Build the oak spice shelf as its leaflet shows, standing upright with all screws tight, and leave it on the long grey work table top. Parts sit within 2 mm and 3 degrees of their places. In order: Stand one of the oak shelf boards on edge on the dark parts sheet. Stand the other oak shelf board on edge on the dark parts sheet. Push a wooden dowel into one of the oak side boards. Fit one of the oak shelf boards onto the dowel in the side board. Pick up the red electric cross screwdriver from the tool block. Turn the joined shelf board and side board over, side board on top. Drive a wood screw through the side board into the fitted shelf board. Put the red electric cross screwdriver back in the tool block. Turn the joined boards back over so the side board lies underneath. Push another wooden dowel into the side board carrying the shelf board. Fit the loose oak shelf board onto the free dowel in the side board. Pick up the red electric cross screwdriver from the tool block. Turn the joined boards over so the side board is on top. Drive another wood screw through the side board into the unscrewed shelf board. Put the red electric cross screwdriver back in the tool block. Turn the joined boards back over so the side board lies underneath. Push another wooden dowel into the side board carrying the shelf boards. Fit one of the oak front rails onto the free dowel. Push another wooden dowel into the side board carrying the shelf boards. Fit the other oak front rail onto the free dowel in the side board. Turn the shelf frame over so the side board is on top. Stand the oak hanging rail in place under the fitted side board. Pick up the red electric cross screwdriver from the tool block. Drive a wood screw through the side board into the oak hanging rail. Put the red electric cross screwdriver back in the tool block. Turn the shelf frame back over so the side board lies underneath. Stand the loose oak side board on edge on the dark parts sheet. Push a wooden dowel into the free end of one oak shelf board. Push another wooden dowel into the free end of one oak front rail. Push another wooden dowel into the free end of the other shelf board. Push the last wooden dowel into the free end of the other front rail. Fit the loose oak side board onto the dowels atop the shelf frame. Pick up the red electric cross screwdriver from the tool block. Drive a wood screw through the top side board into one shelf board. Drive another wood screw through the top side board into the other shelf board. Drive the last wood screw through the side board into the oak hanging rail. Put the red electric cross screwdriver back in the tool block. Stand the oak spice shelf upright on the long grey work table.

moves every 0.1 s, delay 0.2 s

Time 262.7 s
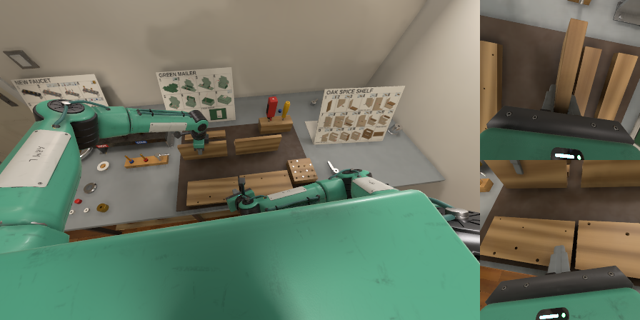C558 R495677319473574562592500540000e599627304 L449673372486599499487499599018e398570318 E491558

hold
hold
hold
R501504499
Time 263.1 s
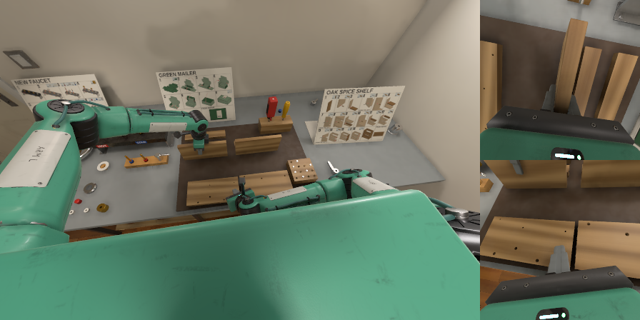C558 R495677319473574562592500540000e599627304 L449673371486599499487500599018e398570318 E491558

R502500498
R501494497
R503486494
R508481483500501501500
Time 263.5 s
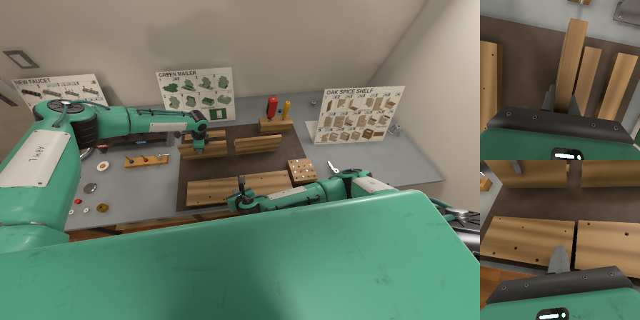C558 R495677319473574562592500540000e600627304 L449673371486599498487500599018e398570318 E491558

R514480476499504503540
R517482490496513508540
R517484513493522514540
R516486528490527518540 L500499499
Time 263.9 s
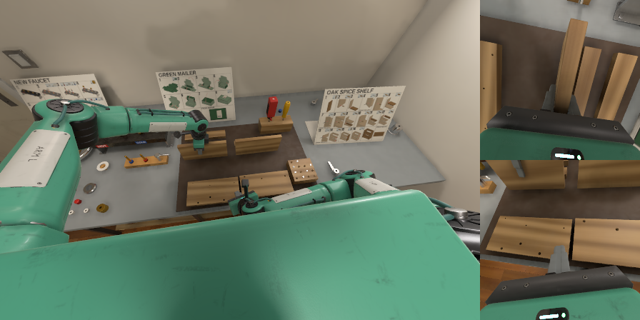C558 R499670313474574561593502538006e602627302 L449673371486599499487500599018e398570318 E491558

R515487535490530520529
R515487537490531521500e513496494
R515486537490531521500
R515486537491531521500
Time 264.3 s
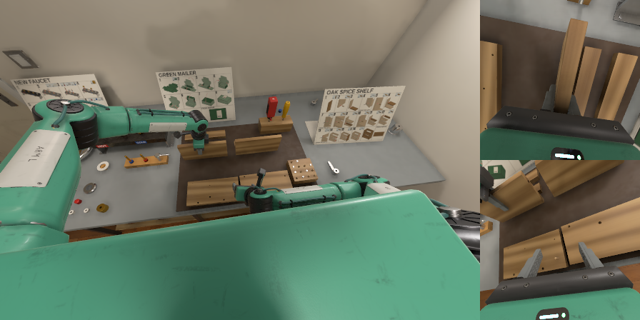C558 R505664322478577560596528500075e609626297 L449673371486599498487500599018e398570318 E491558

R516487537491532520500
R516486537492532520500
R515486537492532519500
R515486537493532519500
